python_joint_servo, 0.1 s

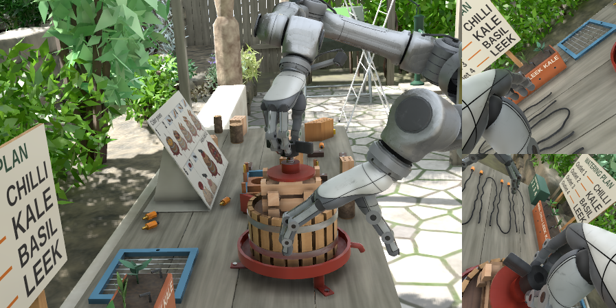R joints 105 46 -82 94 -86 54 -150, 584 60 275, 0 1 -100, 70 71 0, 27, tips 15 28 134, 26 72 135, 7 71 135, -12 47 60. L joints 83 99 -87 127 74 -43 42, 587 389 203, 3 -1 -100, -96 27 -3, 104, tips 7 27 126, 25 -129 125, 7 -129 125, -12 -129 121. Torso joints 659. Base. Camera 833 1143 602, -11 -95 -29, -99 14 -7
right.servo_j([1.833, 0.797, -1.426, 1.645, -1.505, 0.948, -2.623])
right.gripper.move(0.027)
right.move_thumb(0.015, 0.028, 0.134)
right.move_index(0.026, 0.072, 0.135)
right.move_middle(0.007, 0.071, 0.135)
right.move_ring(-0.012, 0.047, 0.060)
left.servo_j([1.450, 1.729, -1.521, 2.218, 1.288, -0.745, 0.727])
left.gripper.move(0.104)
left.move_thumb(0.007, 0.027, 0.126)
left.move_index(0.025, -0.129, 0.125)
left.move_middle(0.007, -0.129, 0.125)
left.move_ring(-0.012, -0.129, 0.121)
torso.move(0.659)
base.move(0.000, 0.000, 0.000)

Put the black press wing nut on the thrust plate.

right.servo_j([1.851, 0.792, -1.439, 1.654, -1.528, 0.957, -2.554])
right.gripper.move(0.013)
right.move_thumb(0.016, 0.058, 0.124)
right.move_index(0.024, 0.055, 0.130)
right.move_middle(0.007, 0.058, 0.130)
right.move_ring(-0.011, 0.046, 0.060)
left.servo_j([1.450, 1.731, -1.521, 2.218, 1.288, -0.744, 0.727])
left.move_thumb(0.007, 0.026, 0.126)
left.move_middle(0.007, -0.128, 0.126)
left.move_ring(-0.011, -0.130, 0.121)
